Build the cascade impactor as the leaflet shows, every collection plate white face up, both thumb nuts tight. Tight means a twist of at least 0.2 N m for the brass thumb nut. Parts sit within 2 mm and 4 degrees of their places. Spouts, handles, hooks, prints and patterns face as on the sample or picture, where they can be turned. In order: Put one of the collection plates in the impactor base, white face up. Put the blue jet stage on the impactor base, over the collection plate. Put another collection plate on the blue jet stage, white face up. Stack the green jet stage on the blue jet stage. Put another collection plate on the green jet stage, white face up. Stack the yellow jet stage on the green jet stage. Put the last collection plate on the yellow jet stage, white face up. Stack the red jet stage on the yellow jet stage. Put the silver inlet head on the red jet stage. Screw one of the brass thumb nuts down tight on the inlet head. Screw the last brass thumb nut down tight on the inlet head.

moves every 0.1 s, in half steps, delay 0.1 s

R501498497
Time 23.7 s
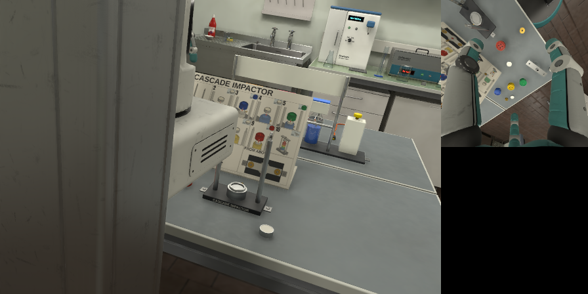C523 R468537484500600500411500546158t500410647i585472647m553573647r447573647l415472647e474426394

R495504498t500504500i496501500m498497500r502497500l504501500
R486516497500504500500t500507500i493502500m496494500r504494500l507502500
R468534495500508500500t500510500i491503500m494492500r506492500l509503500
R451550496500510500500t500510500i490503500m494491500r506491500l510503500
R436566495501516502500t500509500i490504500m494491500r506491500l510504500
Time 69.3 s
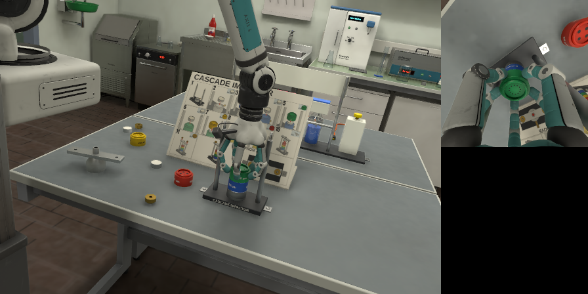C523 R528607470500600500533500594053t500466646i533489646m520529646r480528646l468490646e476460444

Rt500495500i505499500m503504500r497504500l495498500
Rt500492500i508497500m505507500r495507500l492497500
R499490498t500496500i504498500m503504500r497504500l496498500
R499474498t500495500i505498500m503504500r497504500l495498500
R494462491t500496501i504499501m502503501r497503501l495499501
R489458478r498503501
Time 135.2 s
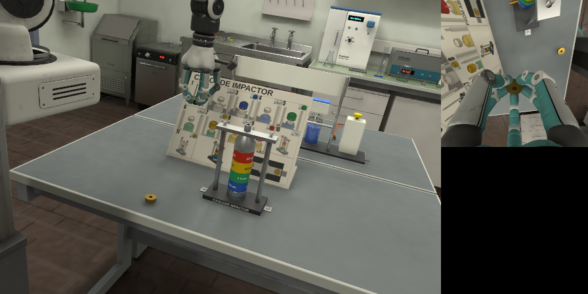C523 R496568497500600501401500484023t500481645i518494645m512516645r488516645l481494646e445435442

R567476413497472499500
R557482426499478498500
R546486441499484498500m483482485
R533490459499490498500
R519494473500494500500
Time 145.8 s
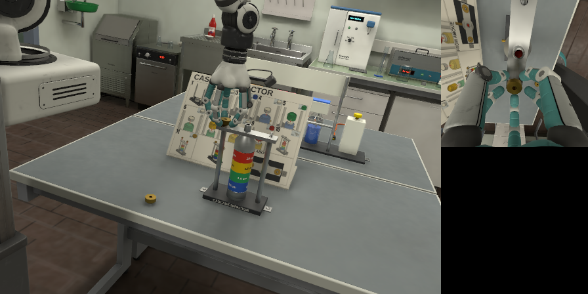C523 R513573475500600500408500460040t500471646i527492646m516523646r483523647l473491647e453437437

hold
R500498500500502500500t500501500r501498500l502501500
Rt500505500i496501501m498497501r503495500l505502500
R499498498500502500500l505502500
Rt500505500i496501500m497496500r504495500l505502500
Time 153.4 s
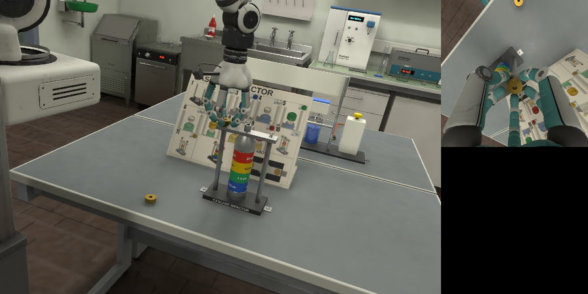C523 R513573475500600500522500597039t500473646i526491646m516522646r484523646l473492646e454437437

R499500498500392500500
R497500499500392500500
R497498499500392500500
R499498498500392500500
R499498498500392500500
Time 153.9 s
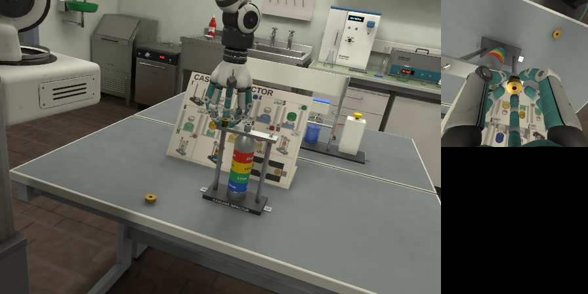C523 R513573475500600500430500572039t500473646i526491646m516522646r484523646l473492646e454437437

R499498498500392500500
R499498498502392499500
R499498498502394499500
R499498496500404500500
R499498498500418500500
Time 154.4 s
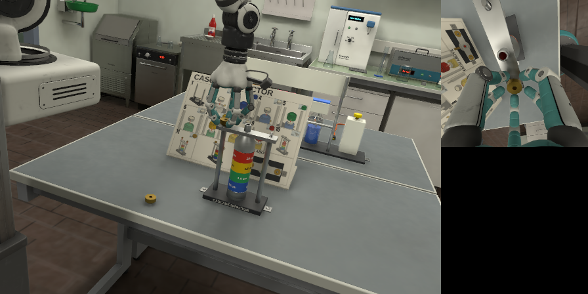C523 R513573475500600500401500483039t500473646i526491646m516522646r484523646l473492646e454437437

R499498498500446500500
R499498498500478500500
hold
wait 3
R497500499
hold
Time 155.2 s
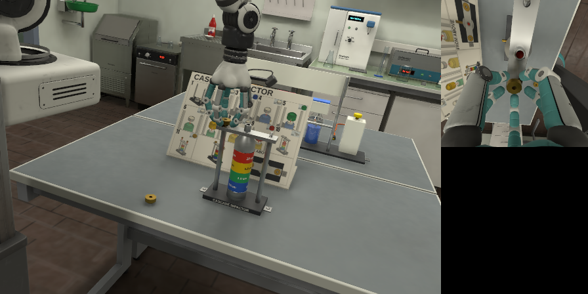C523 R513573475500600500408500460039t500473646i526491646m516522646r484523646l473492646e454437437

hold
R499500498
R499500498500502500500t500503500i497501500m498497500r502497500l504501500
Rt500504500i496502500m498496500r503496500
Rm497496500l505501500
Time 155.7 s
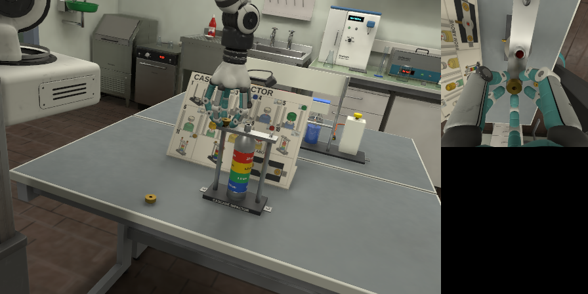C523 R513574475500600500408500461035t500475646i525492646m515521647r485521647l476492647e454437437

Rt500504500i496502500m497496500r503496500l505501500
R499498498500506500500t500504500i496501500m497496500r503496500l505501500
R499498498500528500500t500504500i496501500l504501500
R499498498500556500500t500505498i492502496m495493496r505493496l509503496
R499498496500582500500t500511494i484505490m489486490r510486490l518505489
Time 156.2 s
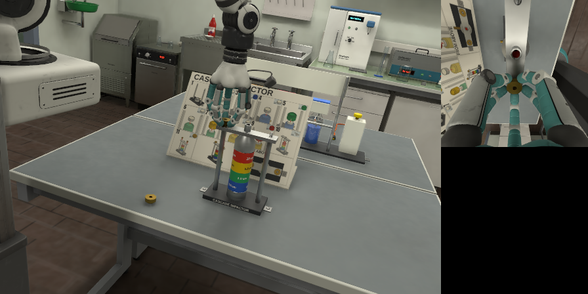C523 R513574475500600500402500481025t500479647i520493647m512517647r488517647l480494647e454437437

R499498496500598500500t500513492i481507488m487483487r512483487l521506487
R499498498500606500500t500513492l521506487
R499496498500608500500t500514491i480508487m487482486r512482486l523507485
R499496496500608500500t500516491i478509485m486480485r513480485l525507484
R499496496500608500500t500517490i476509483m484479483r514478483l527508482
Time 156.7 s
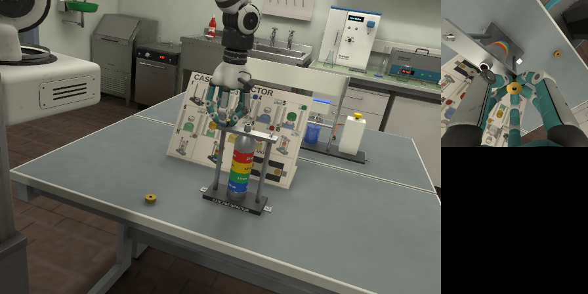C523 R513574475500600500428500569022t500481645i518493645m511516645r489516645l481494646e454437437

R499496496500608500500t500518489i475510483m484478482r515477482l527508481
R499496496500608500500
R499496496498608501500
R499496496498608501500l527509481
R499496496500606500500i475510482m484477481r515476481l528509480
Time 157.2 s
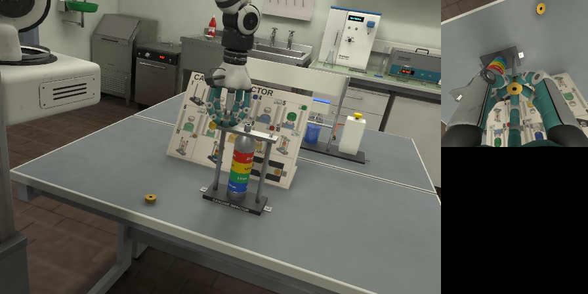C523 R513574475500600500519500598022t500481645i518494645m511516645r489516645l482494646e454437437

R499496496500606500500
R499496496500608500500
R499496496498608501500
R499496496500608500500
R499496496500608500500t500518489i474511482m484476480
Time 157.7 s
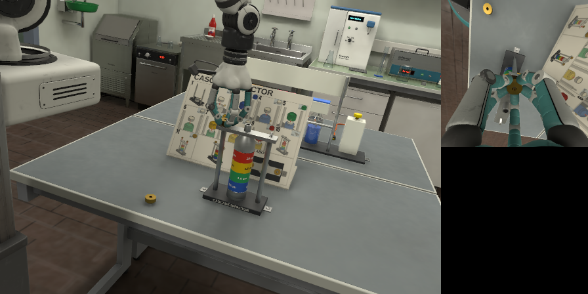C523 R513574475500600500593500537022t500481645i518494645m511516645r489516645l482494646e454437437

R499496496500608500500
R499496496500608500500
R497496497500608500500
R497496499500608500500
R499496498500606500500
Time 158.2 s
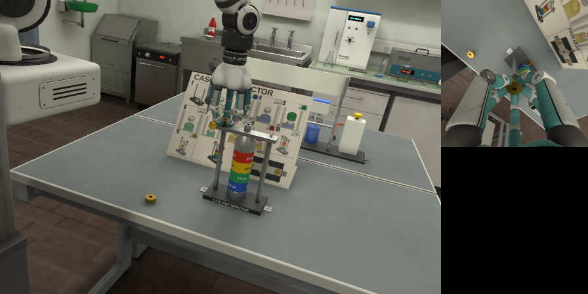C523 R513574475500600500582500442022t500481645i519494645m511515645r489516645l482494646e454437437

R499496496500606500500
R499496496500608500500
R499496498500608500500
R499496498500608500500
R499496498500608500500i476512483m484478482r513477482l526510481
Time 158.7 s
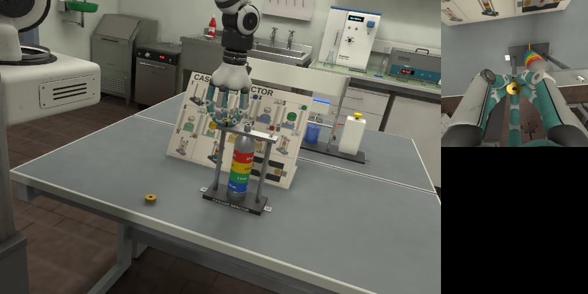C523 R513574475500600500497500400022t500481645i518493645m511515645r489516645l482494646e454437437

R499496498500608500500t500512494i483510489m488484489r508482489l520507488
R499496496500598500500t500512493m488484488l520507487
R499496496500582500500t500513493i482510488m487483488r509481488l521506487
R499496498500554500500t500516491i479511485m485482485r510478485l524506484
R499496498500524500500t500518489i476512483m482481483r510476483l527506482
